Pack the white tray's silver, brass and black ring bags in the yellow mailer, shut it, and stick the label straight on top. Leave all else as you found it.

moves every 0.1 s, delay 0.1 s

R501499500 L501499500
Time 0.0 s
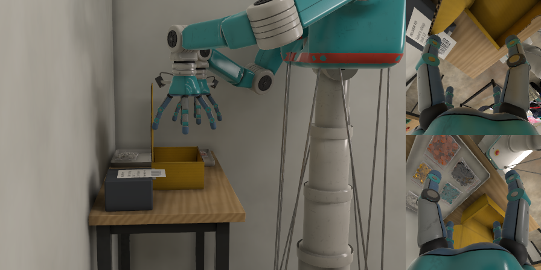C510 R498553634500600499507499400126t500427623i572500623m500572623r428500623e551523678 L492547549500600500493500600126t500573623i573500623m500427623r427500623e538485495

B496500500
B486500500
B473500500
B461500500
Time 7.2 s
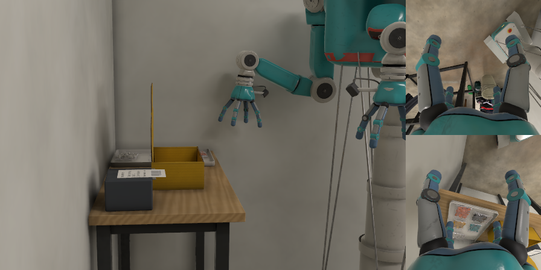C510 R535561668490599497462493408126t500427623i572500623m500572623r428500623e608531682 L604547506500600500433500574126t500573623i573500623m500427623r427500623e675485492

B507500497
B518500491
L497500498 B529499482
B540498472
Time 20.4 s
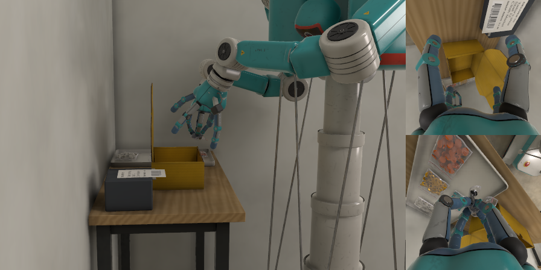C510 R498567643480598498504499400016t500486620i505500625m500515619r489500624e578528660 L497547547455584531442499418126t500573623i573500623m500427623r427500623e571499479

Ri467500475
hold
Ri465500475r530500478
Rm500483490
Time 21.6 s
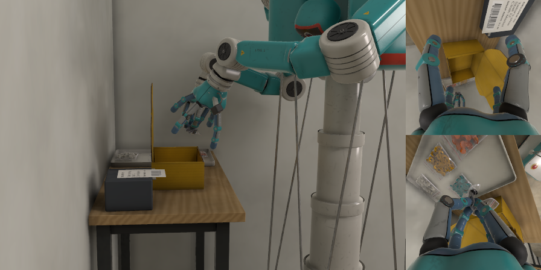C510 R493560638468595498523505403014t500486621i506500627m500513619r491500623e576527663 L497547547455584531442499418126t500573623i573500623m500427623r427500623e571499479

R481489465501494504500
R482494457500496502500
R486497453500497501500r530500478e477509471
R493499450497495501500i462500472e483507470
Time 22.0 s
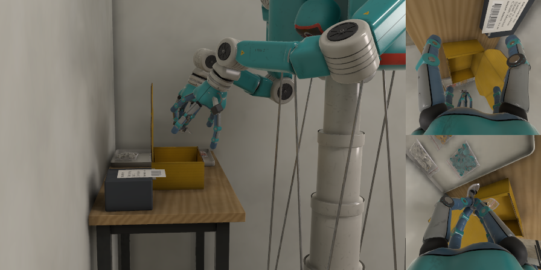C510 R485556623463593496532508405014t500486620i506500628m500513619r491500623e566530658 L497547547455584531442499418126t500573623i573500623m500427623r427500623e571499479

R498500450495493501500e488505475
R501500450495492500500e491503477
R502501450495492500500e492502477
R502506451494492500500t500514492
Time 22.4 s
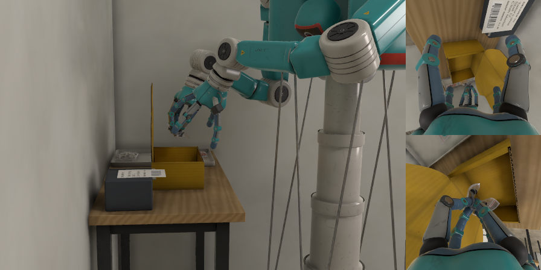C510 R484557603463592488539504408013t500487620i506500628m500513619r491500623e560532647 L497547547455584531442499418126t500573623i573500623m500427623r427500623e571499479

R501514457495491499500
R497525471498492493500
R495535484502492488500i462500472
R494539495504493487500t500514492
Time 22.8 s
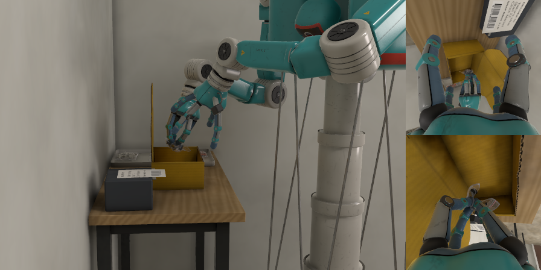C510 R484563585469593478550497414013t500487620i505500627m500513619r491500624e555533639 L497547547455584531442499418126t500573623i573500623m500427623r427500623e571499479

R495538499504494488500e481498492
R497530501502496492500
R499522500
R500516501i462500472
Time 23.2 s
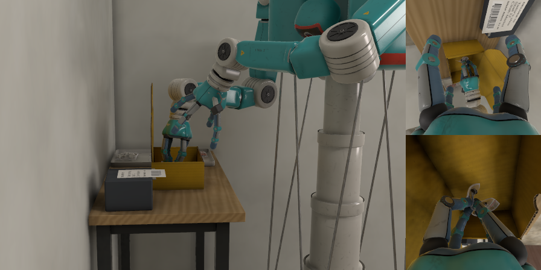C510 R482581583488597481557491418013t500487620i505500627m500513619r490500624e547532636 L497547547455584531442499418126t500573623i573500623m500427623r427500623e571499479

R501513501501500500500r531500477
R501507501
R500501500500500500500
hold
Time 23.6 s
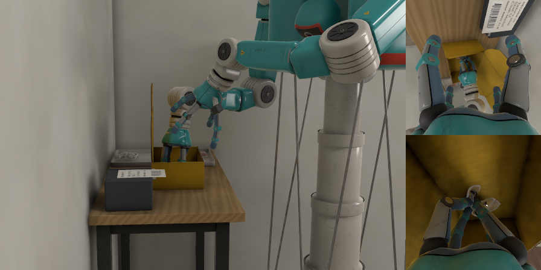C510 R482585583488598482557492418013t500487620i505500627m500513619r490500624e547532636 L497547547455584531442499418126t500573623i573500623m500427623r427500623e571499479

hold
hold
R501500501m500483490
Lt500497500i497500500m500503500r503500500
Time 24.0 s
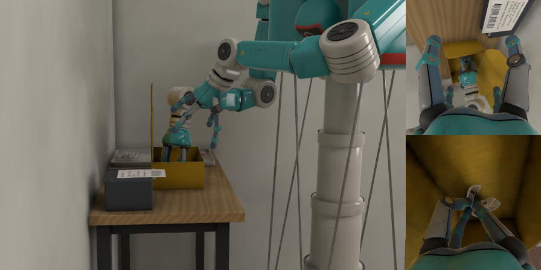C510 R482585583488598482557492418014t500487621i505500627m500514619r490500624e547532636 L497547547455584531442499418126t500573623i573500623m500427623r427500623e571499479

R501499501t500507495i473500483m500491494r522500485 Lt500489500i489500500m500511500r511500500
R500498500t500488502i498500496m500511502r494500498 Lt500488500i488500500m500512500r512500500
R500497500t500472503i524500499m500528504r470500500 Lt500490500i489500500m500511500r511500500
R500496500t500471503i540500497m500532504r465500499 Lt500493500i489500500m500511500r511500500
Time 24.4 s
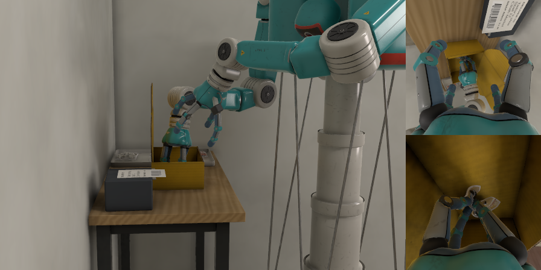C510 R482585584488598482557492418023t500482621i504500626m500519621r486500624e547532636 L497547547455584531442499418111t500562623i562500624m500438624r438500624e571499479

R501495500t500476501i544500495m500529501r465500498 Lt500494500i489500500m500511500r511500500
R501493500t500489499i530500495m500514499r482500498 Lt500495500i489500500m500511500r511500500
R501488500501500502500i514500497m500504499r494500499 Lt500495500i489500500m500511500r511500500
R501481500502501504500i504500500 Lt500493500i489500500m500511500r511500500
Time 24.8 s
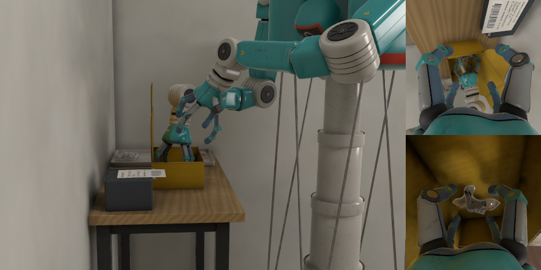C510 R482584584488598482557492418079t500455623i542500623m500547623r453500623e547532636 L497547547455584531442499418094t500555624i552500623m500449623r448500623e571499479

R503470503503501507500m500498500 Lt500492500i489500500m500511500r511500500
R504460506504501510500e511502504 Lt500491500i488500500m500512500r512500500
R504464521504503509500 Lt500491500i488500500m500512500r512500500
R503476537504505505500 Lt500491500i489500500m500511500r511500500
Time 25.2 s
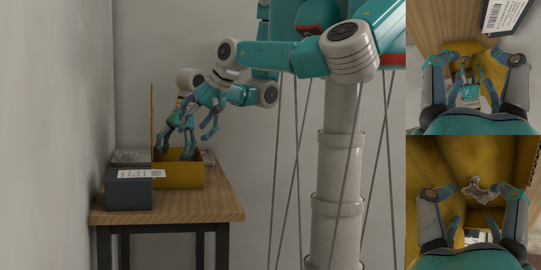C510 R482570586476596487556503417079t500454623i546500623m500546623r454500623e550532638 L497547547455584531442499418070t500546624i538500624m500462624r462500624e571499479

R501488550504506501500 Lt500488500i494500500m500506500r506500500
R501495553503506500500 Lt500488500i496500500m500504500r504500500
R501498553503506500500e514497528 Lt500496499i493500498m500507498r507500498
R499499553503506500500e513496526 Lt500497500i499500500m500501500r501500500
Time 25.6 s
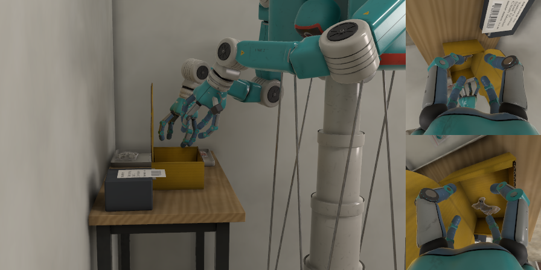C510 R483566607473596494548508413079t500454623i546500623m500546623r454500623e555532649 L497547547455584531442499418049t500532624i530500624m500470624r470500624e571499479

R496499553501507499500e509495524 Lt500497500
R493499554499509497500e505494522 Lt500496500
R491500553498510496500e501494520 Li501500500m500499500r499500500
R489501552498511496500e497494518
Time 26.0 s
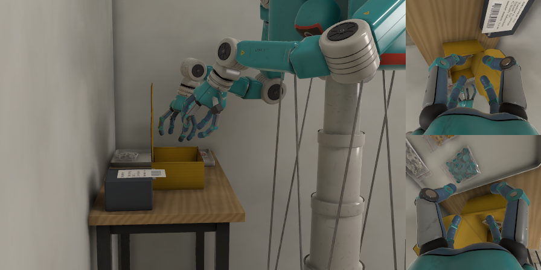C510 R481566627474597497540508409079t500454623i546500623m500546623r454500623e559530659 L497547547455584531442499418045t500530623i528500623m500472623r472500623e571499479

R487505551498512496500e494495515
R486509549498514495500e491496511
R486514546498515495500e487497507
R486517541498515495500
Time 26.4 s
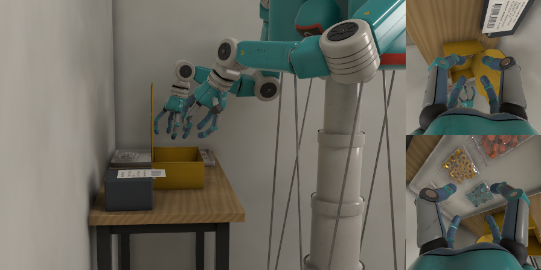C510 R475569651482598498520502402079t500454623i546500623m500546623r454500623e556528666 L497547547455584531442499418044t500529623i528500623m500472623r472500623e571499479

R488516532499512496500
R492511522499509497500
R496505511
hold
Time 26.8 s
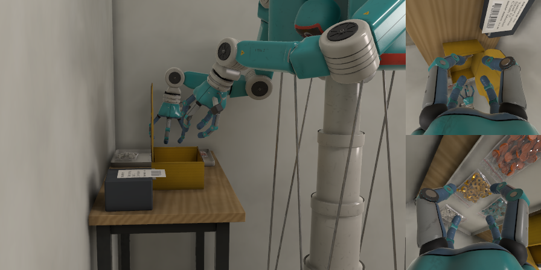C510 R471576664487599498504499400079t500454623i546500623m500546623r454500623e550526667 L497547547455584531442499418044t500529623i528500623m500472623r472500623e571499479

R500499501
hold
R501499500500501500500t500503500i497500500m500497500r503500500
R500506499500501498500t500505500i495500500m500495500r505500500
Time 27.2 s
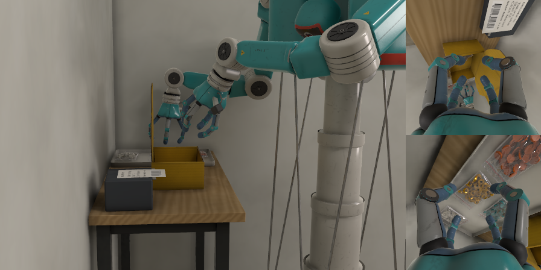C510 R471576664487599499504499400079t500454623i546500623m500546623r454500623e550526668 L497547547455584531442499418044t500529623i528500623m500472623r472500623e571499479

R498514499500502496500i495500500m500495500r505500500
R496520498501503495500t500505500i495500500m500495500r505500500
R496522498501503495500t500505500i495500500m500495500r505500500
R497519499500502496500t500505500i495500500m500495500r505500500
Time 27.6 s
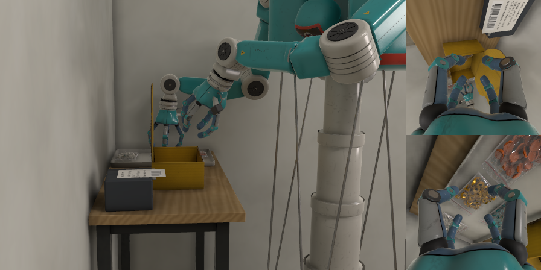C510 R470581664492600499501500400069t500459623i541500623m500541623r458500623e547526666 L497547547455584531442499418044t500529623i528500623m500472623r472500623e571499479

R499513500500502497500t500504500i495500500m500495500r505500500
R500507500t500504500i495500500m500495500r505500500
Rt500504500m500495500r505500500
Rt500504500i496500500m500495500r505500500
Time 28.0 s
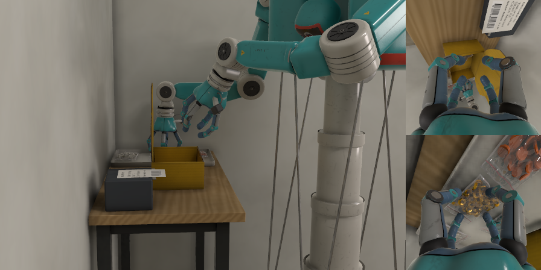C510 R469588663497600500498500400059t500464623i536500623m500536623r463500623e543526664 L497547547455584531442499418044t500529623i528500623m500472623r472500623e571499479

Rt500504500i496500500m500495500r505500500
Rt500504500m500495500r505500500
Rt500504500i496500500m500495500r505500500
R500500500t500504500i496500500m500495500r505500500
